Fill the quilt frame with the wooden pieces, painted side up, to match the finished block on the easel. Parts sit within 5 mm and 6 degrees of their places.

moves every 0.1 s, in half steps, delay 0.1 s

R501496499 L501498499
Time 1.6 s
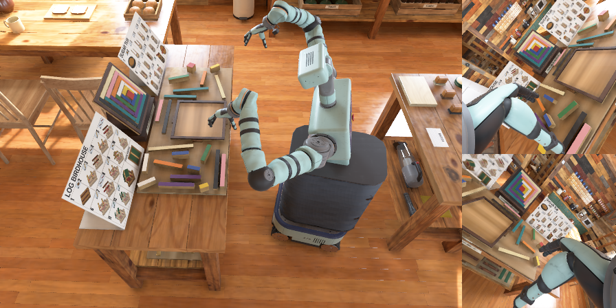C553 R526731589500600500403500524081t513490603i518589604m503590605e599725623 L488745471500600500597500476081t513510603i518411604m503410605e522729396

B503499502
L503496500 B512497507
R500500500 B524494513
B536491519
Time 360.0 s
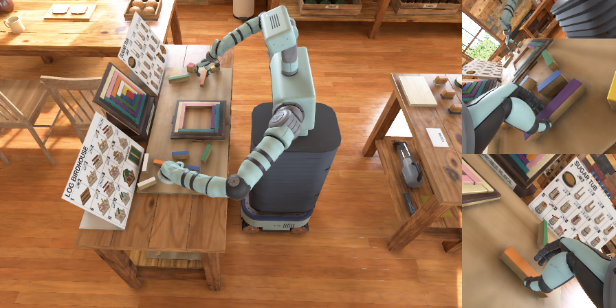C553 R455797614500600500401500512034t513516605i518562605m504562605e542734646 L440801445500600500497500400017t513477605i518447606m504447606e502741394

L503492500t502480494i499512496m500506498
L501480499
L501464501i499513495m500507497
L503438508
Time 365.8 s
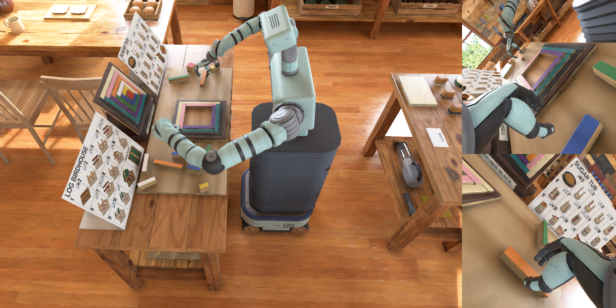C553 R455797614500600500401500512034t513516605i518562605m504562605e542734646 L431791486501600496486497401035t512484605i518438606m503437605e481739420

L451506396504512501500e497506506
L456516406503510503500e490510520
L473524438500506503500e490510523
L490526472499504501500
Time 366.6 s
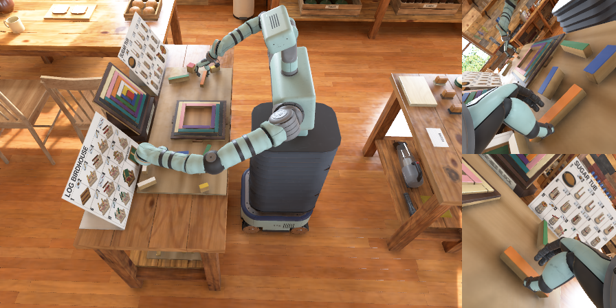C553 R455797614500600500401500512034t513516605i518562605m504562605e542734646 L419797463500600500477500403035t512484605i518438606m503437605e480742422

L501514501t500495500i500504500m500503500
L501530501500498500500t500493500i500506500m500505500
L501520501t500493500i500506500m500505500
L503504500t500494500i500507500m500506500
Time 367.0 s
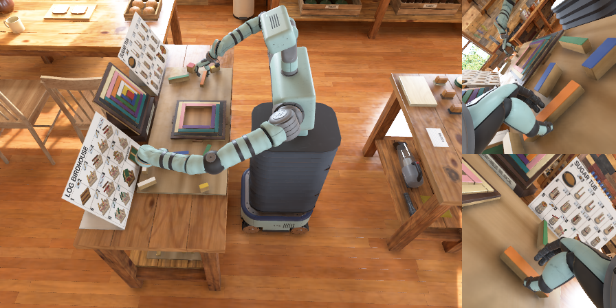C553 R455797614500600500401500512034t513516605i518562605m504562605e542734646 L419801463500600500477500403026t512480605i518442606m503440605e480744423

Lt500494500i500507500m500506500
Lt500494500i500507500m500506500
Lt500499499i500502499m500506499
Lt500496499i500504499m500501500
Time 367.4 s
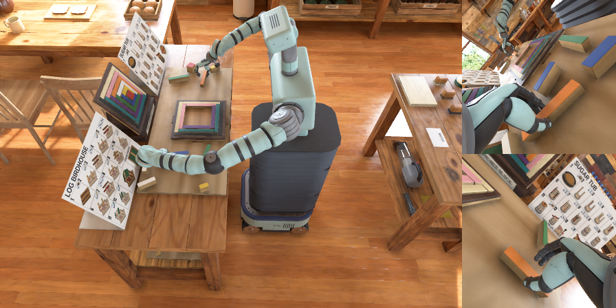C553 R455797614500600500401500512034t513516605i518562605m504562605e542734646 L419801463500600500478500403017t512476605i518447606m503446606e480744423

Lt501489497i499507498m500502499
Lt502482494i499511496m500503498
Lt502478492i499513495m500506497
L503490500t502480493i499514495
L503478500
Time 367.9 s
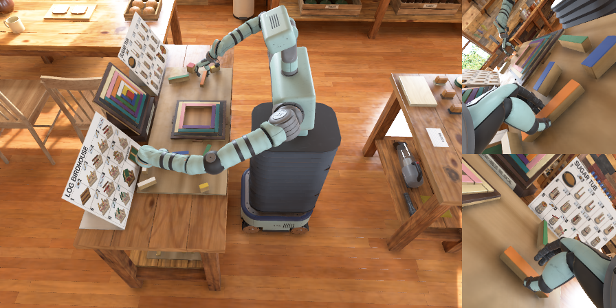C553 R455797614500600500401500512034t513516605i518562605m504562605e542734646 L419801463500600500478500403015t512474605i518448606m503447605e480745424

L503464503500498500500
L507438520500486500500
L513422542500470500500
L521446566500452500500
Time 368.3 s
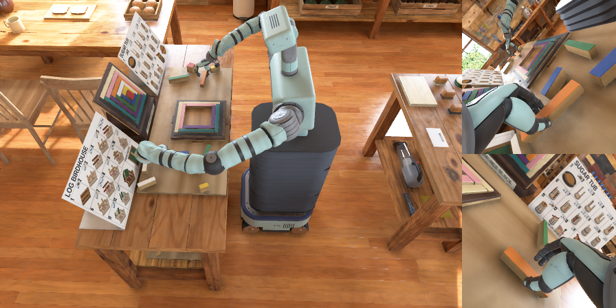C553 R455797614500600500401500512034t513516605i518562605m504562605e542734646 L419793465500600499482499402014t512474605i517448606m503447605e481741420

L524480584501440499500
L524496592503436500500e504480487
L526498594501434501500e493468502
L527496595501434501500e485466519
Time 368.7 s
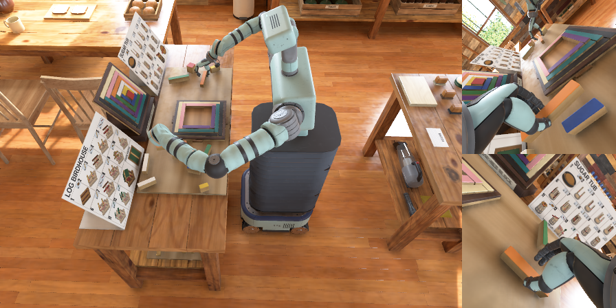C553 R455797614500600500401500512034t513516605i518562605m504562605e542734646 L424787482501600498524498403014t512474605i517448606m503447605e483735414

L527496595503434503500
L527496595501434501500
L527496595501434501500
L524496595501434501500
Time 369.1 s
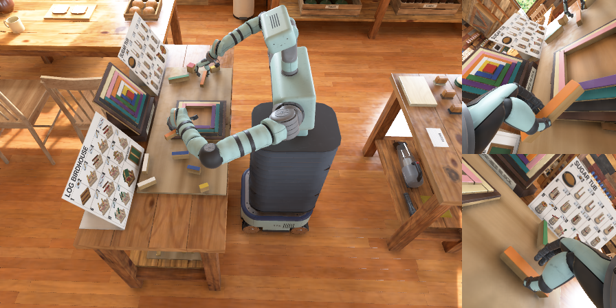C553 R455797614500600500401500512034t513516605i518562605m504562605e542734646 L430787503501600499568498427014t512474605i517448606m503447605e478729422

L524496595503432503500
L526496594500432503500
L525498591500436503500
L522510574500448503500
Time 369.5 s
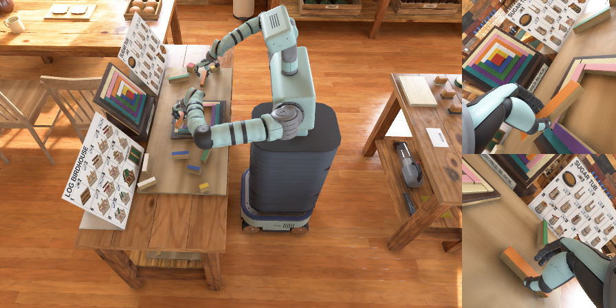C553 R455797614500600500401500512034t513516605i518562605m504562605e542734646 L435787524501600500595499470014t512474605i517448606m503447605e472728444

L517520550499464501500
L510514525499480501500
hold
hold
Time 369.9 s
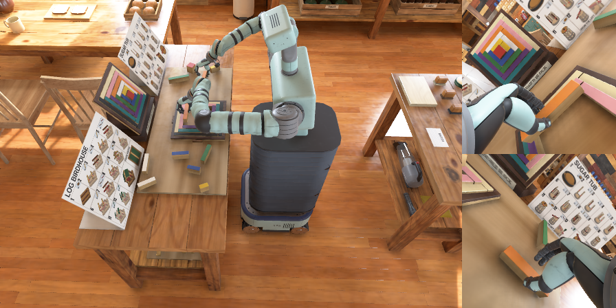C553 R455797614500600500401500512034t513516605i518562605m504562605e542734646 L438790536500600500600500498014t512474605i517448606m503447605e472730462

Lt501481494i500514495
R503500500t500504500i500498500m500497500 L501498499501502501500
R501516499500502500500t500506500i500496500m500495500 L501514496509502502500
R501528496t499506500i500496500 L502526491514502505500
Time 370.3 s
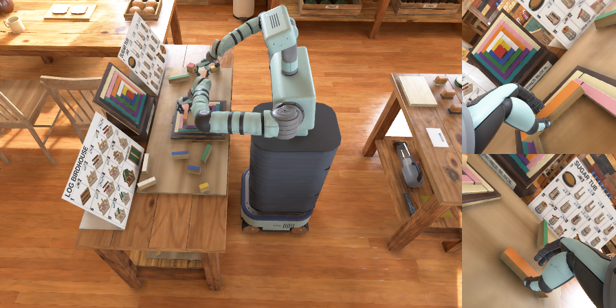C553 R455797614500600500401500512033t513516605i518562605m504562605e542734646 L438790536500600500600500498014t512474605i517448606m503447605e472730462

R501518496t499506500i500496500m500495500 L501518487510500504500
Rt500505500i500496500m500495500 L501504487
Rt500505500i500496500m500495500 L503500494497500500500
Rt500505500i500496500m500495500 L500502500492500500500
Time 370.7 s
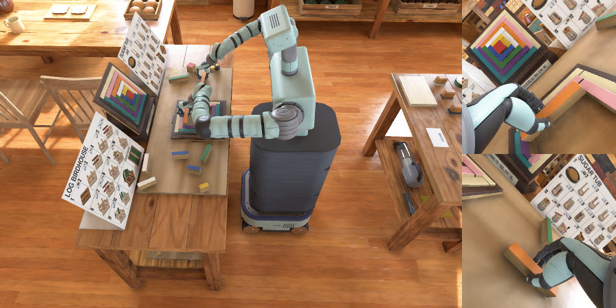C553 R455801614500600500401500512020t513523605i518557605m504556605e542738646 L438795534498600507600502498014t512475605i518448606m503447605e472734458

Rt500500499i500496500m499500500 L499502501
Rt500500499i500495500m500500499 L499504501499500501500
Rt500507498i500498499m500497499 L503510500500500508500
R503490497t501515496i500495498m500495498 L504514498501500517500
